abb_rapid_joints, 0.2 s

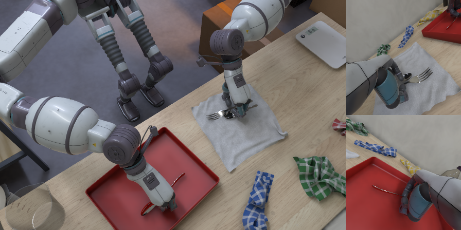R joints 128 63 -95 100 63 -54 44, 854 -362 857, 9 0 -100, 100 5 9, 0, tips 24 49 132, 28 66 135, 9 55 79. L joints 127 39 -91 118 54 -80 78, 730 28 862, 1 0 -100, -100 8 -1, 3, tips 24 -41 133, 27 -75 135, 9 -55 92. Torso joints 279. Base. Camera 1067 -472 1790, -41 29 -87, 58 81 0
T_ROB_R: MoveAbsJ [128.4,63.4,-95.0,100.1,62.9,-53.5,43.7], vmax, fine, tool0;
T_ROB_R: g_MoveTo 0.0;
T_ROB_R: Set_thumb [24.3,48.6,132.1];
T_ROB_R: Set_index [28.2,66.2,135.0];
T_ROB_R: Set_middle [8.7,55.1,79.4];
T_ROB_L: MoveAbsJ [126.5,39.0,-90.7,117.7,53.7,-79.9,77.6], vmax, fine, tool0;
T_ROB_L: g_MoveTo 3.1;
T_ROB_L: Set_thumb [23.7,-41.3,133.4];
T_ROB_L: Set_index [26.5,-75.2,135.1];
T_ROB_L: Set_middle [8.8,-54.5,91.9];
Set_torso [279.0];
Set_base [0.0,0.0,0.0];

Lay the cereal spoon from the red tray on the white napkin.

T_ROB_R: Set_thumb [24.9,51.9,130.5];
T_ROB_R: Set_index [28.7,62.3,132.7];
T_ROB_R: Set_middle [8.7,54.6,79.6];
T_ROB_L: g_MoveTo 3.5;
T_ROB_L: Set_thumb [23.8,-41.4,133.4];
T_ROB_L: Set_index [26.4,-75.2,135.0];
T_ROB_L: Set_middle [8.8,-54.6,92.0];
Set_base [0.1,0.0,0.0];
